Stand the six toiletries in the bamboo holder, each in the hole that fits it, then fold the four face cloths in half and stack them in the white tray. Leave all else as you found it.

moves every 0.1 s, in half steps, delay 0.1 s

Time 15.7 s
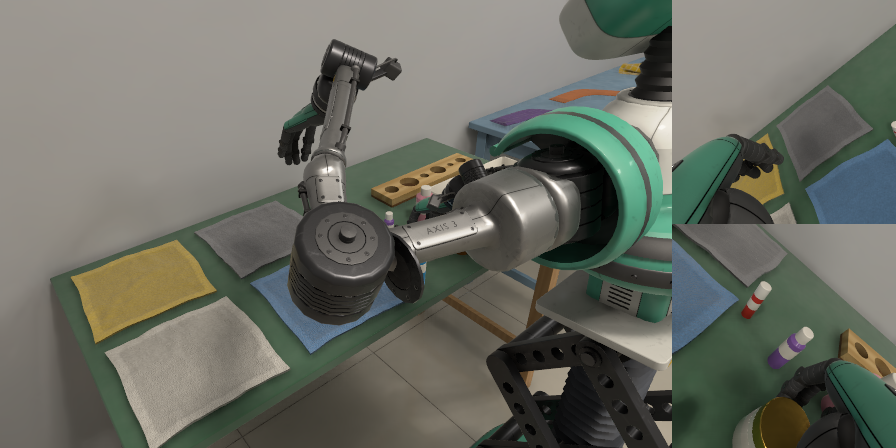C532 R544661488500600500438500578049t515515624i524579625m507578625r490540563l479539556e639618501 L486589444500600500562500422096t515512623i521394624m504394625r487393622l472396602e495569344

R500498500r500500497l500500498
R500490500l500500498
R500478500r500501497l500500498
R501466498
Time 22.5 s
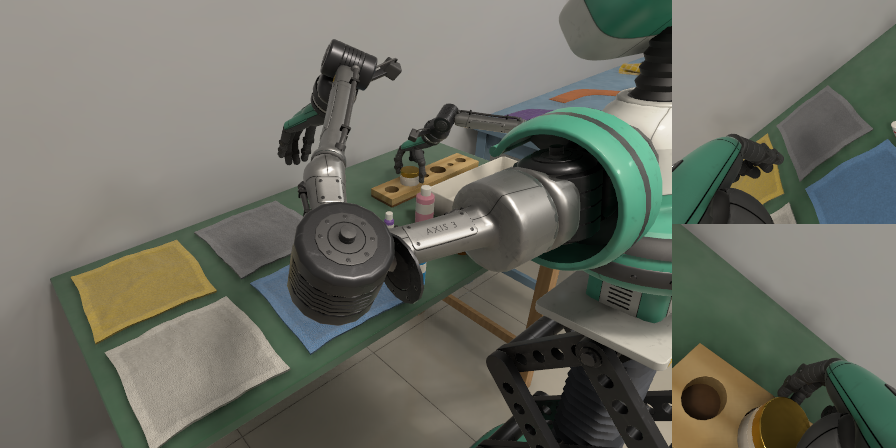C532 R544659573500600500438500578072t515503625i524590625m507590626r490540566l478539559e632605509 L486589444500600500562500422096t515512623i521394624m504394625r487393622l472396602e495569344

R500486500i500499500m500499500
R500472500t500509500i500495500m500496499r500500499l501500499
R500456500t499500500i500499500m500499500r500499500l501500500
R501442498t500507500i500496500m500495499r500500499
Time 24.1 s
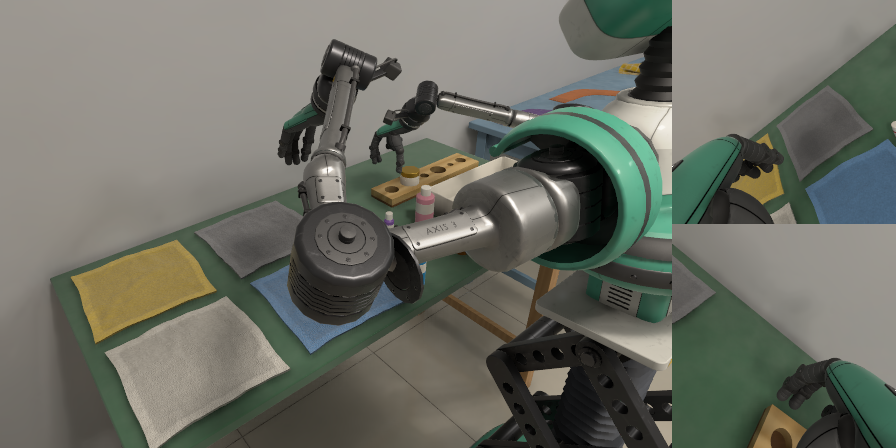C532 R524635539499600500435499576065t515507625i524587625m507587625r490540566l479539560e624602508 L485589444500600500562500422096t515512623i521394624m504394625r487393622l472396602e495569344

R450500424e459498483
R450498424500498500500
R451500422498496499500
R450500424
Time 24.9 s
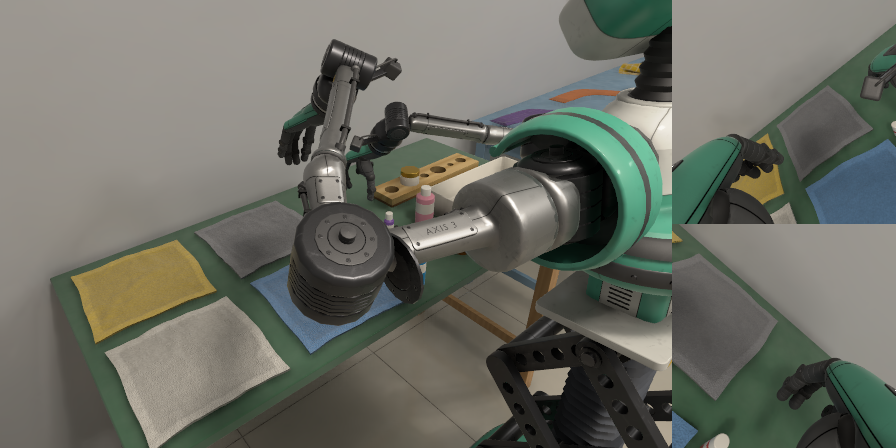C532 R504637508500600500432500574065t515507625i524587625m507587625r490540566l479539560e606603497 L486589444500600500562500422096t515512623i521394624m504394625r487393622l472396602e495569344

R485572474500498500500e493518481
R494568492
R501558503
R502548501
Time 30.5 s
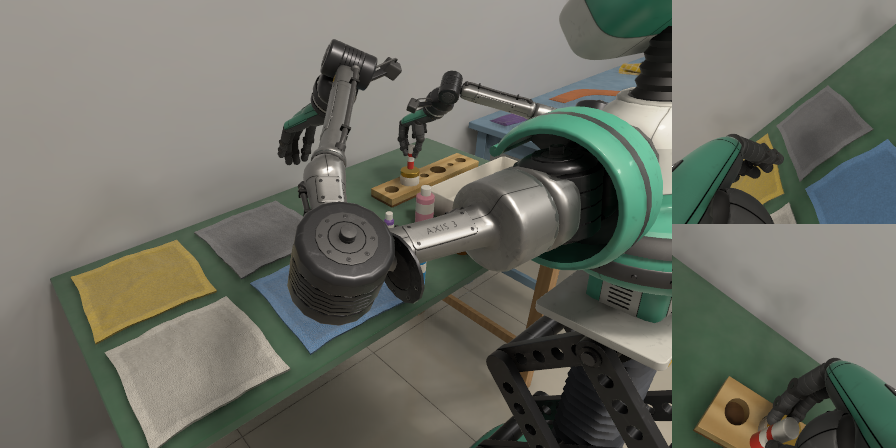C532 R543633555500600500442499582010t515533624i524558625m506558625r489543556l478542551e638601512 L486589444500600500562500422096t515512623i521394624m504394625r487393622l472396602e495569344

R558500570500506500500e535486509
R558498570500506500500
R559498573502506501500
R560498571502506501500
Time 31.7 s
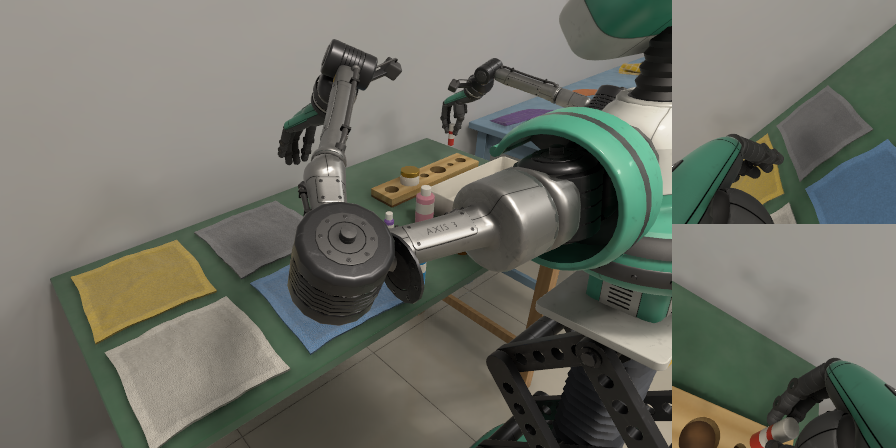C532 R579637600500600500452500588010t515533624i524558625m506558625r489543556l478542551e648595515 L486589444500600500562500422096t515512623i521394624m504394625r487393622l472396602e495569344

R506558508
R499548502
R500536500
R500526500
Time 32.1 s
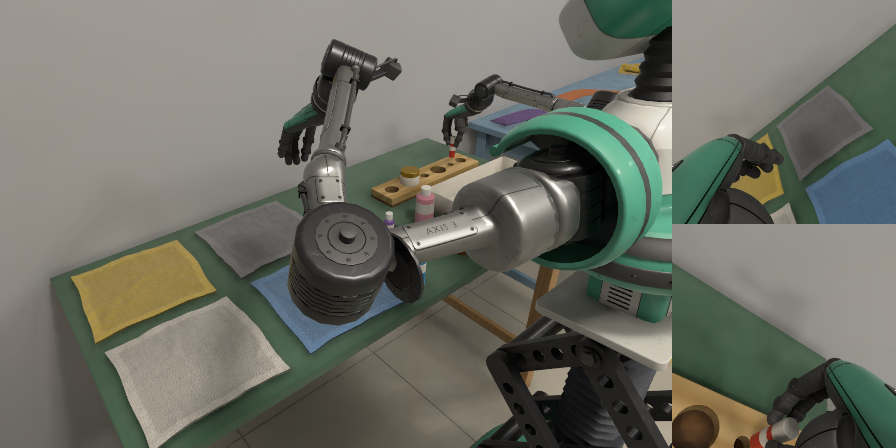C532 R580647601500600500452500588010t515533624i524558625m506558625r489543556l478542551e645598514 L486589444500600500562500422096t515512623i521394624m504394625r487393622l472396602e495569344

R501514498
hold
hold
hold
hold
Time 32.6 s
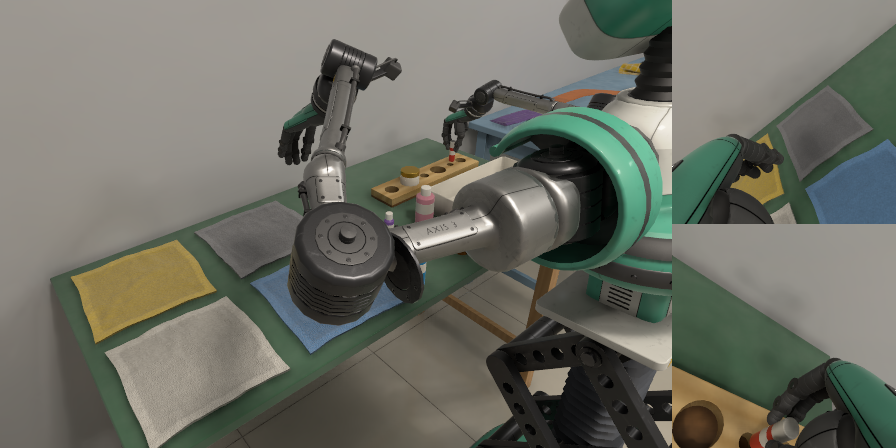C532 R580651601500600501452499588010t515533624i524558625m506558625r489543556l478542551e645599514 L486589444500600500562500422096t515512623i521394624m504394625r487393622l472396602e495569344

R498502499
R497506497
R495508494
R495508494
hold
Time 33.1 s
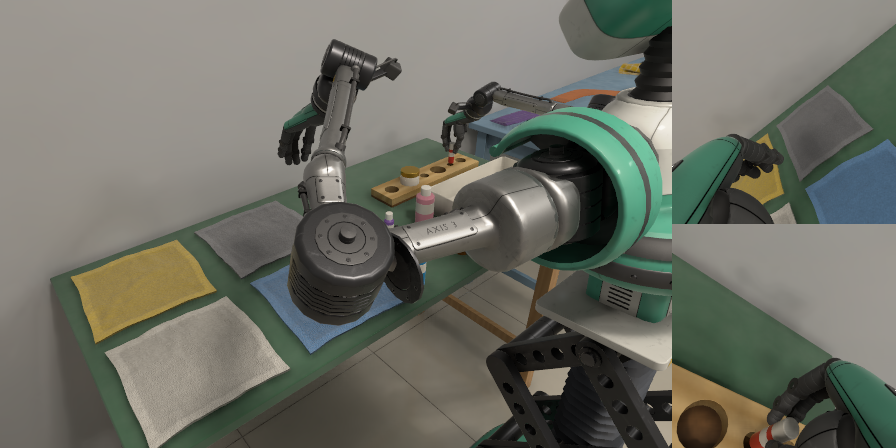C532 R580652601500600501452499588010t515533624i524558625m506558625r489543556l478542551e645599513 L486589444500600500562500422096t515512623i521394624m504394625r487393622l472396602e495569344

hold
Rt503514496i497491497m500494498
R500500500
hold
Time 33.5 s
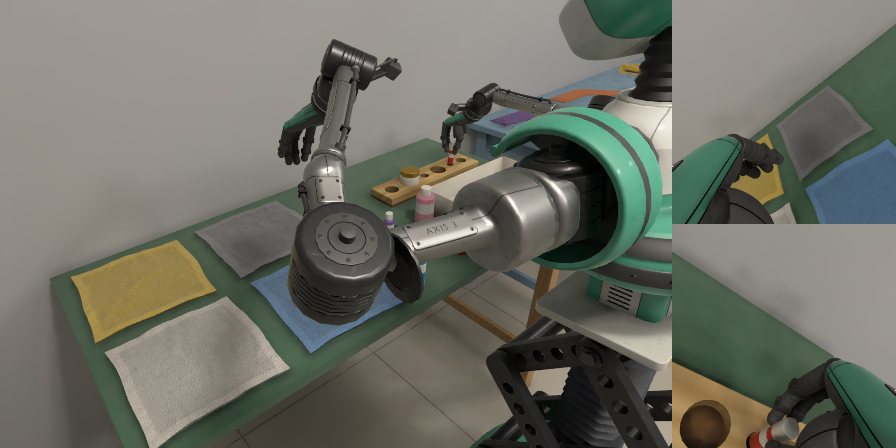C532 R579652600500600501452499588010t515533624i524558625m506558625r489543556l478542551e645600513 L486589444500600500562500422096t515512623i521394624m504394625r487393622l472396602e495569344

R500502500
R502506501
R502512501
R500516500
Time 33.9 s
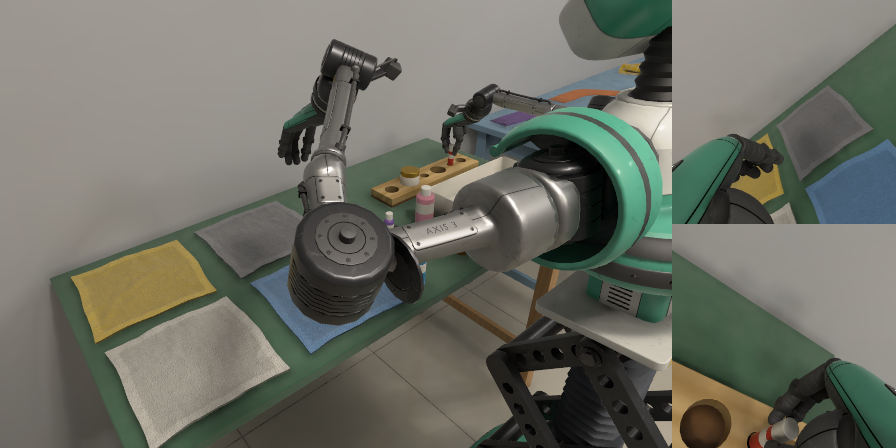C532 R580653601500600501452499588010t516533624i523558625m506558625r489543556l478542551e645600513 L486589444500600500562500422096t515512623i521394624m504394625r487393622l472396602e495569344

R500518500
R500518500
R500514500
R501510498
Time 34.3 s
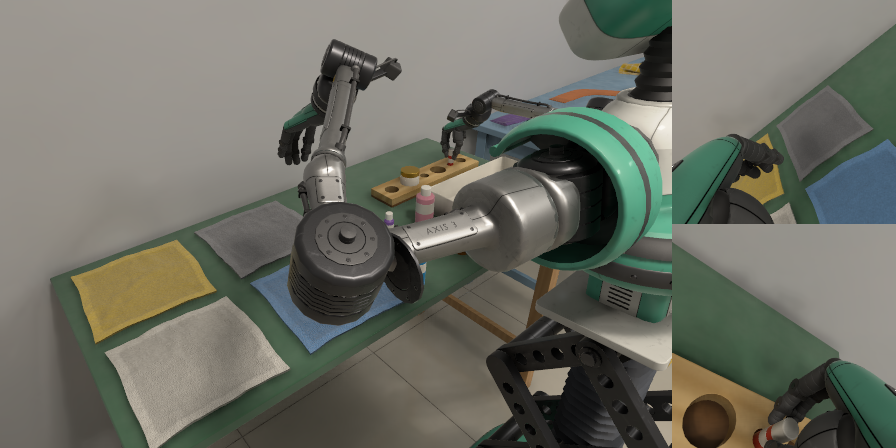C532 R580657601500600501452500588010t516533624i523558625m506558625r489543556l478542551e643601513 L486589444500600500562500422096t515512623i521394624m504394625r487393622l472396602e495569344

hold
hold
hold
Rt501511497i499494498m500496498
Rt500504499i500498499m500499499
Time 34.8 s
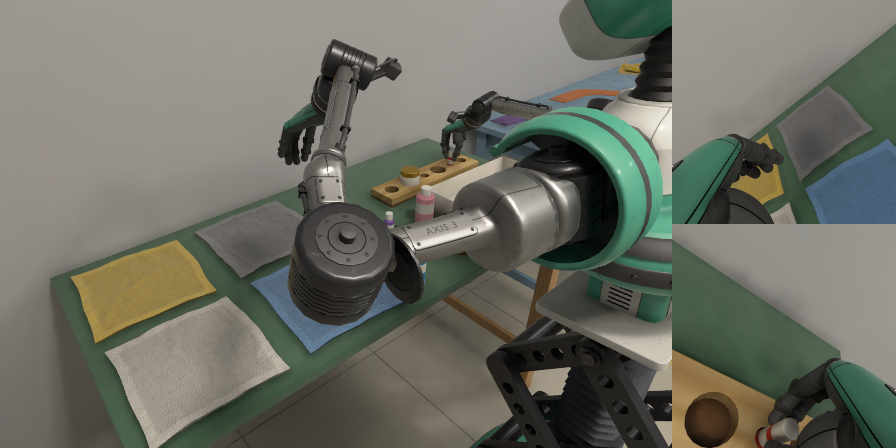C532 R580658600500600501452499588010t516533624i523558625m506558625r489543556l478542551e643601512 L486589443500600500562500422096t515512623i521394624m504394625r487393622l472396602e495569344

Rt500499500i500501500m500501500
Rt500499500i500501500m500501500
Rt500498500i499502500m500502500
Rt500498500i500502500m500503500
Rt500494500i500506500m500507500r500499501l500499501
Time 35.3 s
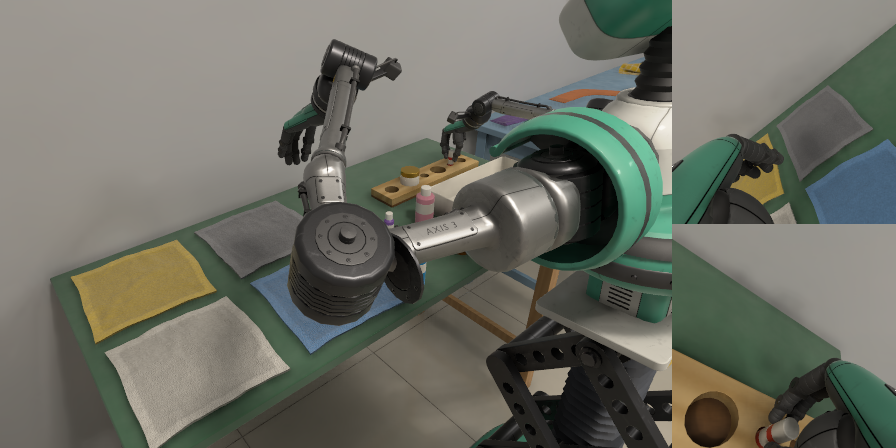C532 R580658600500600501452499588014t515531625i523561626m507560625r489543556l478542551e643601512 L486589444500600500562500422096t515512623i521394624m504394625r487393622l472396602e495569344

Rt500490500i500511500m500512500r500499502
Rt500489500i500513500m500513500r500498506l500499504
Rr500499504
Rr500498507l501499506
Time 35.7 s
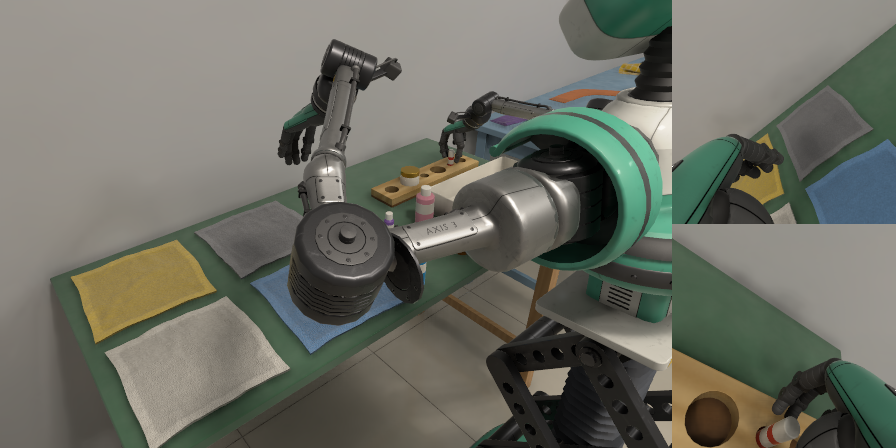C532 R580658600500600501452499588037t515521625i523573626m507573625r490541559l478540553e643601512 L486589444500600500562500422096t515512623i521394624m504394625r487393622l472396602e495569344

hold
Rr500499504l501499504
hold
Rr500500501
hold
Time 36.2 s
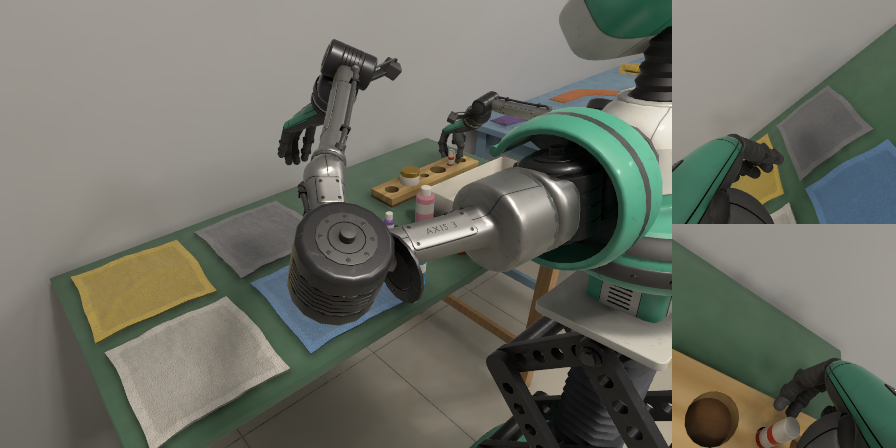C532 R580658600500600501452499588042t515518625i523575626m507575625r490540566l479539559e643601512 L486589444500600500562500422096t515512623i521394624m504394625r487393622l472396602e495569344

hold
R500486500t500496500i500504500m500504500e505490506
R500470500
R500452500
R500440500
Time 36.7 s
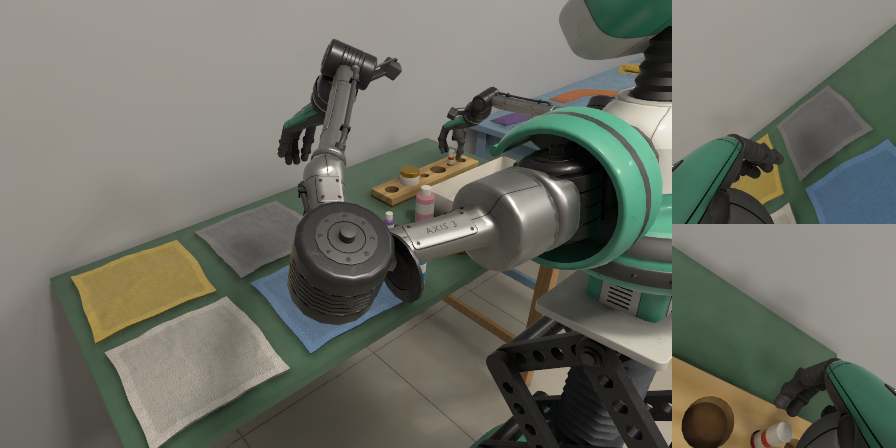C532 R580654600500600501452499588048t515515625i523579626m507579625r490540566l479539559e644600513 L486589444500600500562500422096t515512623i521394624m504394625r487393622l472396602e495569344

R498422499
R498412493
R486416477498498499500
R472432456498496499500
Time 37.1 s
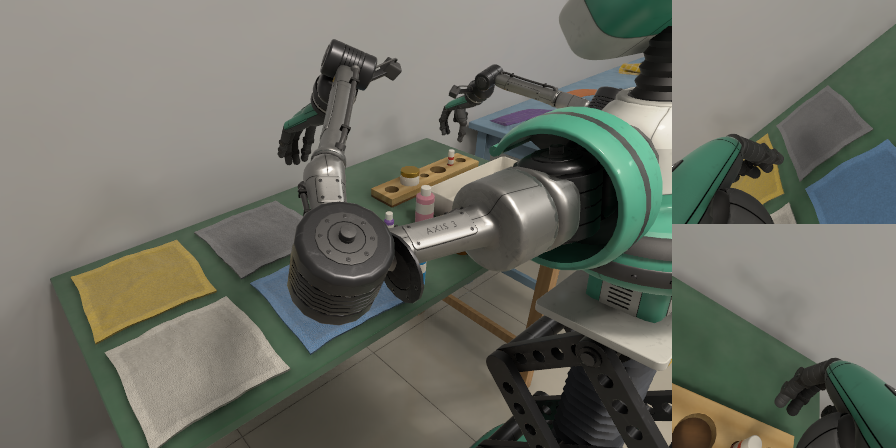C532 R579638600500600501452499588050t515514625i523579626m507579625r490540566l479539559e647596515 L486589444500600500562500422096t515512623i521394624m504394625r487393622l472396602e495569344

R461458436500494500500
R455482423500494500500e520506498
R452496420498494499500
R450500418497494501500
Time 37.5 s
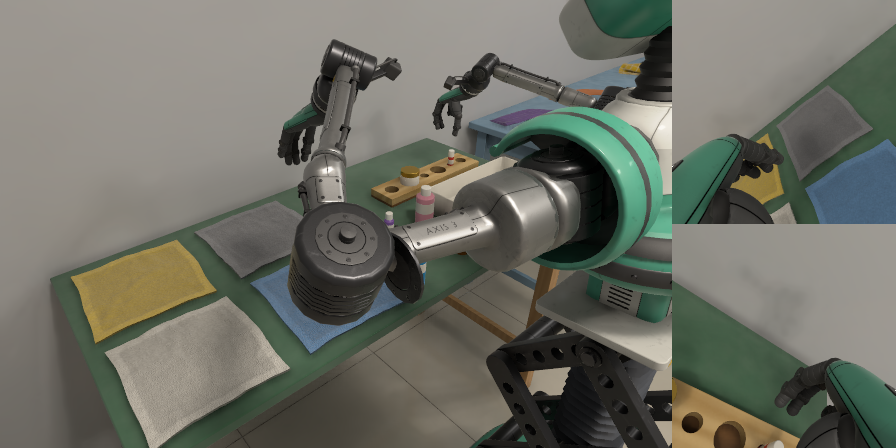C532 R571630585500600501449499586050t515514625i523579626m507579625r490540566l479539559e651595515 L486589444500600500562500422096t515512623i521394624m504394625r487393622l472396602e495569344

R448500417497494501500
R448500417498492499500
R448500419498492499500
R450502418500494500500
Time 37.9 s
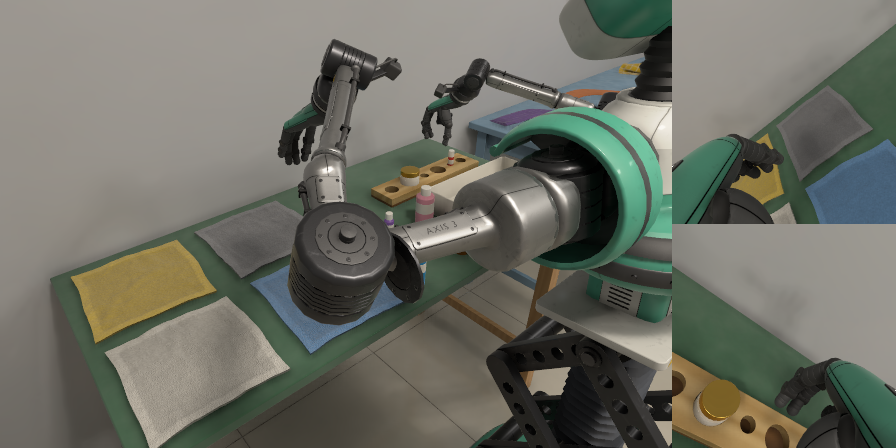C532 R562630570500600500445500584050t515514625i523579626m507579625r490540566l479539559e651598514 L486589444500600500562500422096t515512623i521394624m504394625r487393622l472396602e495569344

R450500418500494500500e482508498
R450500418498492499500
R450498419498492499500
R450500419498494499500
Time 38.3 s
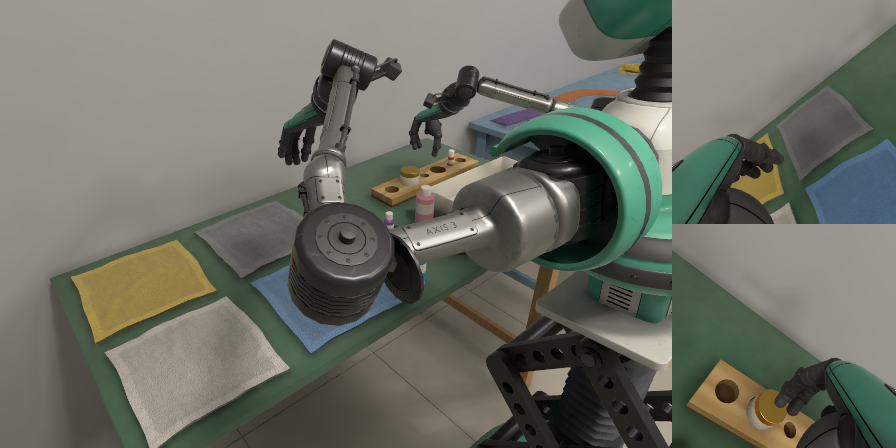C532 R551630552500600500441500581050t515514625i523579626m507579625r490540566l479539559e647600513 L486589444500600500562500422096t515512623i521394624m504394625r487393622l472396602e495570344

R450500419500494500500
R450500418500494500500
R450500418500494500500
R450500418500492500500e455504490
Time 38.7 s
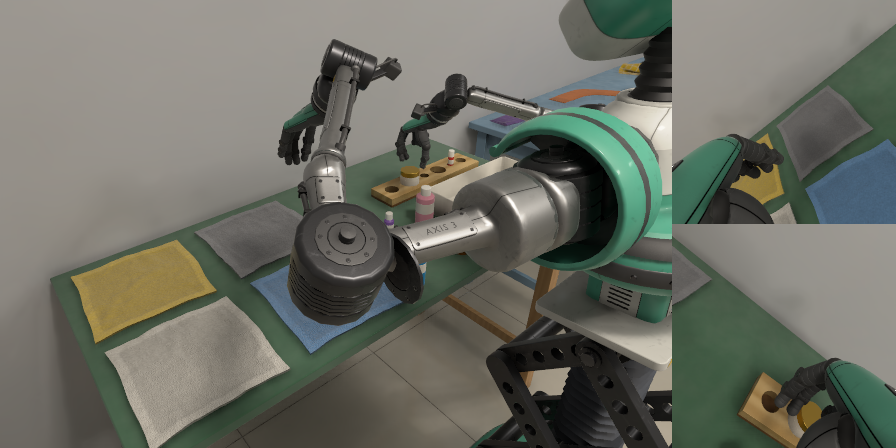C532 R539630533500600500437500578050t515514625i523579626m507579625r490540566l479539559e639603511 L486589444500600500562500422096t515512623i521394624m504394625r487393622l472396602e495570344

R450500418498492499500e453502490
R452502420498494499500
R451512422500494500500
R456526428500494500500
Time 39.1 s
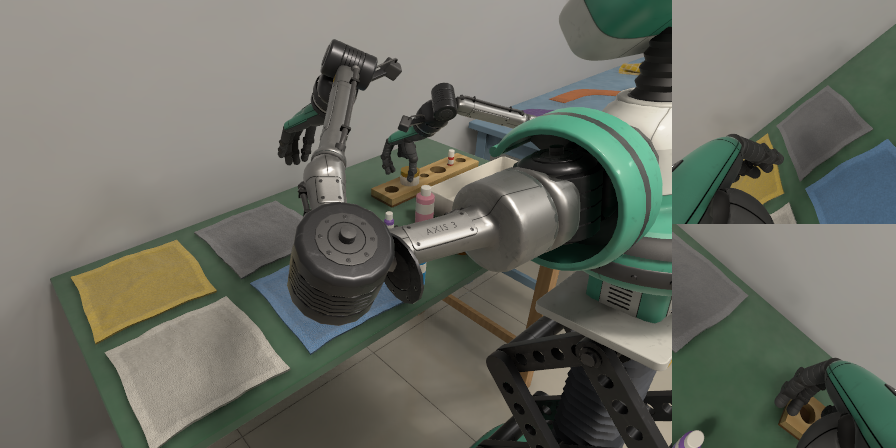C532 R530630517500600500434500575050t515514625i523579626m507579625r490540566l479539559e629604508 L486589444500600500562500422096t515512623i521394624m504394625r487393622l472396602e495570344

R469554446
R482576469
R493584487499498502500
R501574498e514520490
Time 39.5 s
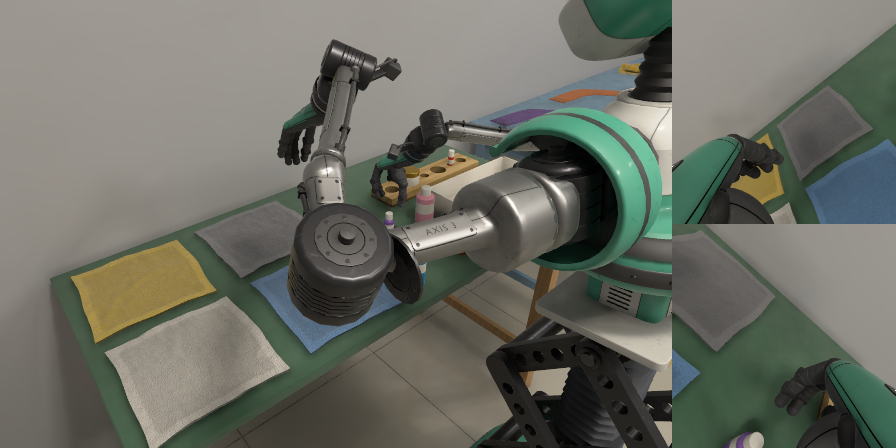C532 R523643505500600500432500573050t515514625i523579626m507579625r490540566l479539559e623609503 L485589443500600500562500422096t515512623i521394624m504394625r487393622l472396602e495570344

R501562503e511514493
R502550501500500500500
R500538500
R500526500
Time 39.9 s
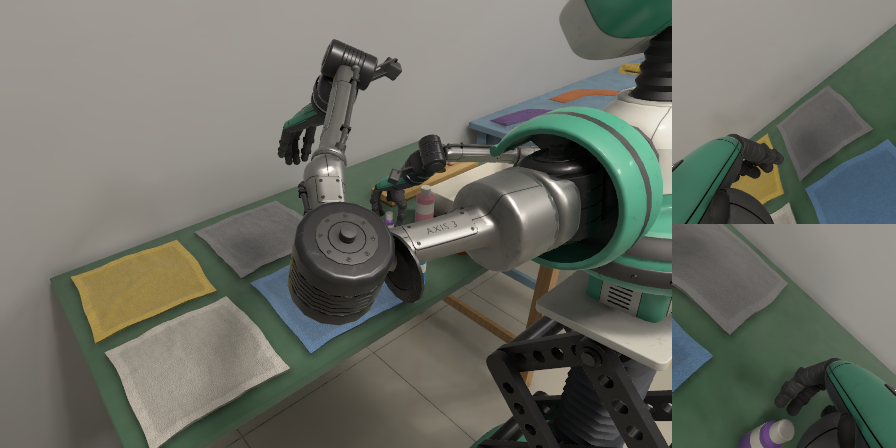C532 R523656505500600499431500573050t515514625i523579626m507579625r490540566l479539559e625613501 L486589444500600500562500422096t515512623i521394624m504394625r487393622l472396602e495569344

R500514500
hold
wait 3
R502500501t500507500i500495500m500495500
hold
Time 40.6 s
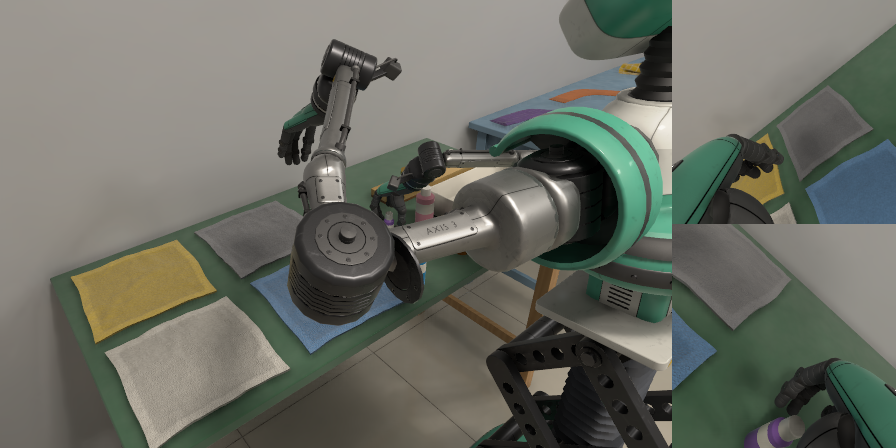C532 R523658505500600499431500573049t515514625i523579626m507579625r490540566l479539559e625615500 L485589444500600500562500422096t515512623i521394624m504394625r487393622l472396602e495569344

Ri500495500m500495500
Rt500505500i500495500m500495500
Rt500505500i500495500m500495500
Ri500495500m500495500
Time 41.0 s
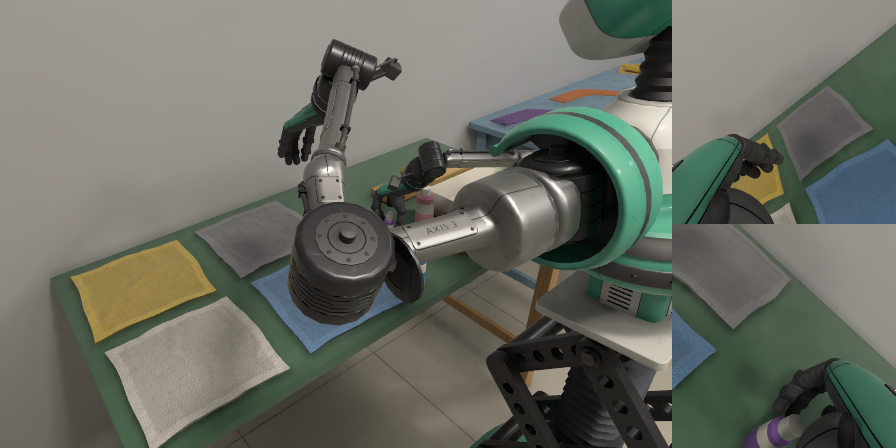C532 R523658505500600499431500573035t515522625i523572626m507572625r490540566l479539559e626615500 L486589444500600500562500422096t515512623i521394624m504394625r487393622l472396602e495569344

Rt500505500i500494500m500495500
Rt500505500i500494500m500495500
Rt500505500i500494500m500495500
Rt500505500i500494500m500495500
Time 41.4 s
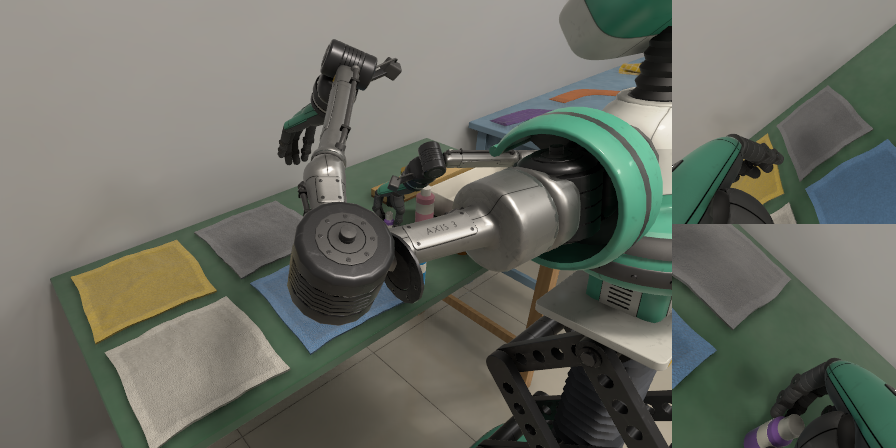C532 R523658505500600499431500573024t515527625i523566626m507567625r490540566l479539559e626615500 L486589444500600500562500422096t515512623i521394624m504394625r487393622l472396602e495569344

Rt500500499i500499499m500495500
Ri500500499m500495500
Rt500505499i500496499m500499500
Rt501513498i499493499m500498499r500501499l500500499
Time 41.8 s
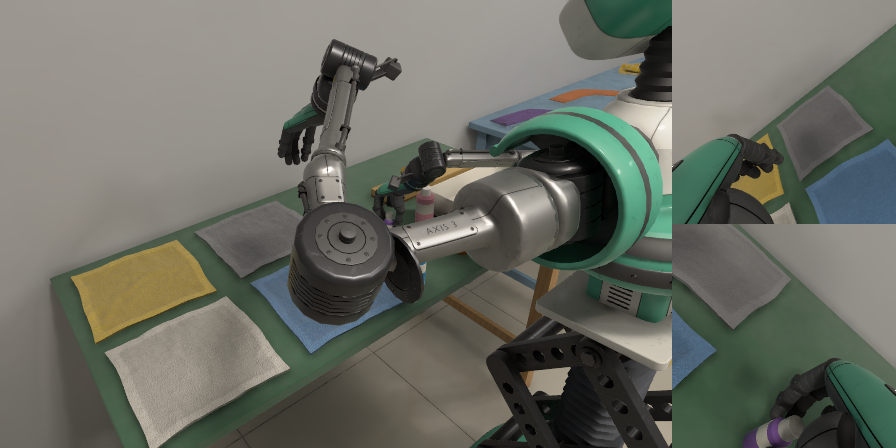C532 R523658505500600499431500573020t515527624i524564625m507561626r490540566l479539559e626615500 L486589444500600500562500422096t515512623i521394624m504394625r487393622l472396602e495569344

Rt501515497i499493499m499498498r500500497l501500497
Rm499496498
Rt501512497i499492498r500500497l501501497
Rr500500497l501501498
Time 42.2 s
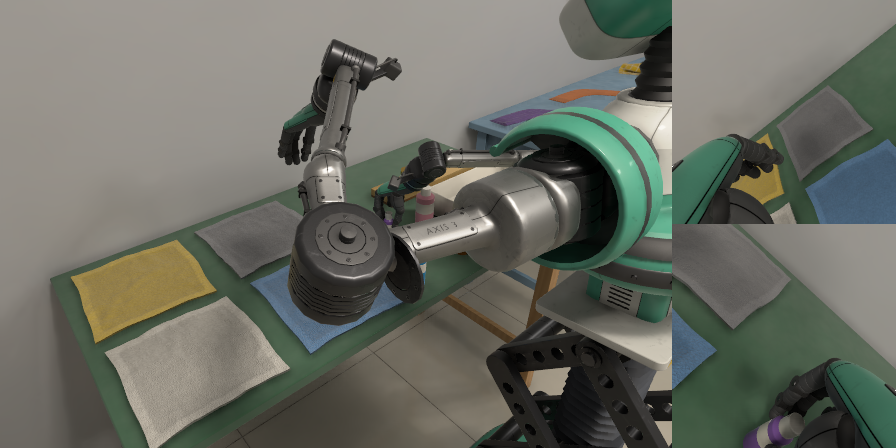C532 R523658505500600499431500573018t515530625i524563626m506563625r490540563l479539556e626615500 L486589444500600500562500422096t515512623i521394624m504394625r487393622l472396602e495569344

Rl500501498
Rt502512497r500500497l500500498
Rt502513496l500500498
R500492500i498491497m500495498r500501497l500501498
R500480500l500501498
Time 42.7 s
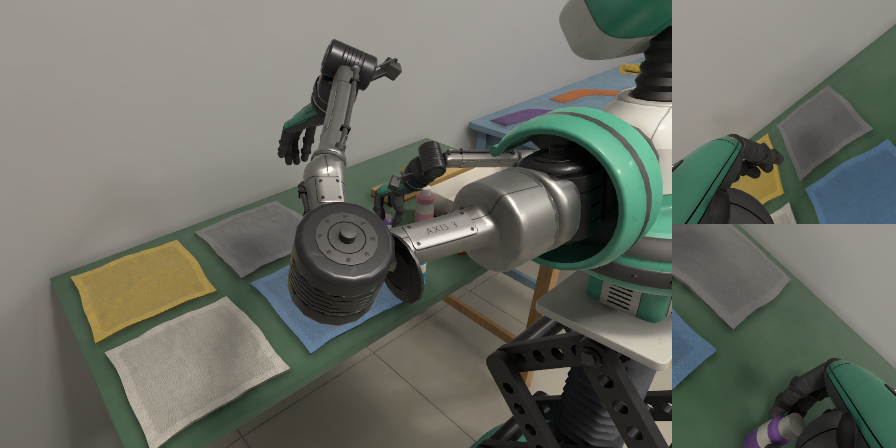C532 R523658505500600499431500573017t515530625i524563626m506562625r490540560l479540554e626615500 L486589444500600500562500422096t515512623i521394624m504394625r487393622l472396602e495569344

R500460500t502513496r500501498
R500444500t502514496r500501498l500501499
R501428503l500501499
R503414505e490468518
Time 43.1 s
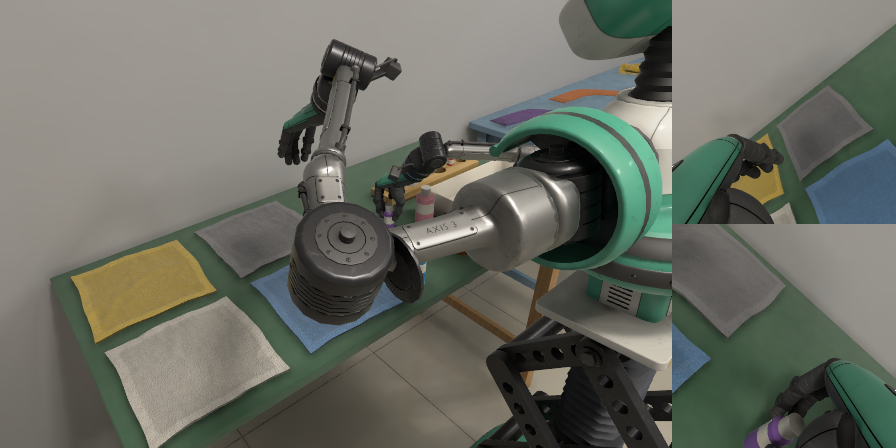C532 R523651505500600500431500573017t515530624i524563626m506562625r490541557l478541552e625613502 L485589444500600500562500422096t515512623i521394624m504394625r487393622l472396602e495569344

R510416522500502500500t502515496r500502499e499464523
R522434551i499490497m500495498
R534460573500504500500
R540482586500504500500
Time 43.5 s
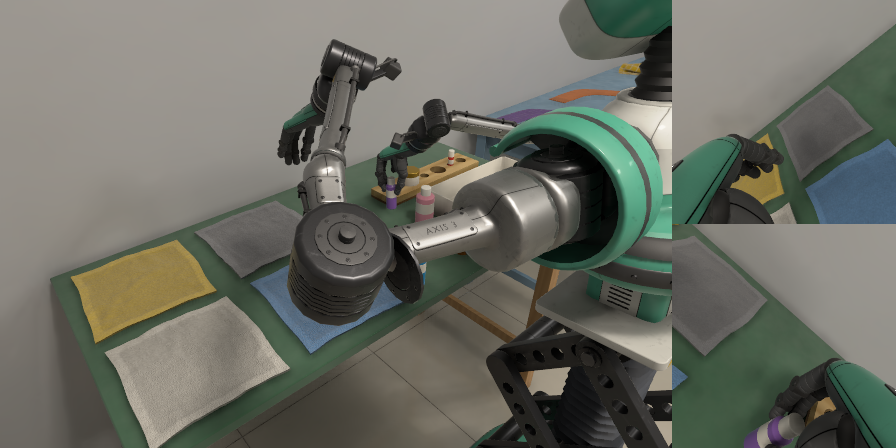C532 R525636509500600500432500573017t515530624i524563626m506562625r490542556l478542551e625606506 L485589443500600500562500422096t515512623i521394624m504394625r487393622l472396602e495569344

R542494588500504500500
R541500590500506500500
R541500590501506498500
R541498590500504500500
